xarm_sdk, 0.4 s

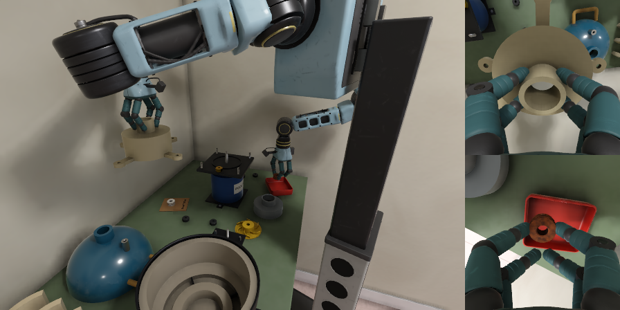R 236 -232 93, 0 0 -100, 80 -60 0, 24, tips 18 -20 131, 19 21 131, -19 8 127, -19 -9 127. L 465 245 397, 0 0 -100, -17 99 0, 30, tips 18 23 130, 19 -23 130, -19 -24 130, -19 24 130. Base. Camera -153 628 594, 55 -73 -40, -80 -60 -1
right.set_servo_cartesian([236.3, -232.5, 92.5, -180.0, 0.1, 53.4])
right.set_gripper_position(186)
right.move_thumb(18.4, -20.0, 130.5)
right.move_index(18.6, 20.6, 130.7)
right.move_middle(-18.6, 8.0, 126.7)
right.move_ring(-18.6, -9.4, 126.9)
left.set_servo_cartesian([465.3, 244.5, 396.9, 180.0, -0.1, -170.4])
left.set_gripper_position(228)
left.move_thumb(18.3, 23.0, 129.6)
left.move_index(18.6, -23.1, 130.4)
left.move_middle(-18.6, -24.1, 130.2)
left.move_ring(-18.6, 23.9, 130.0)
base.move(0.0, 0.0, 0.0)

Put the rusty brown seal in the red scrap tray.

right.set_servo_cartesian([253.3, -260.1, 84.2, -179.9, 0.1, 43.9])
right.set_gripper_position(74)
right.move_thumb(18.4, -10.4, 127.6)
right.move_index(19.6, 5.7, 125.7)
right.move_middle(-18.6, 8.0, 126.4)
right.move_ring(-18.6, -9.3, 126.7)
left.set_servo_cartesian([465.5, 244.1, 398.1, 179.9, 0.0, -170.4])
left.set_gripper_position(111)
left.move_thumb(17.5, -2.2, 119.6)
left.move_index(25.6, 16.9, 108.4)
left.move_middle(-12.6, 18.9, 102.2)
left.move_ring(-12.6, -18.1, 104.0)
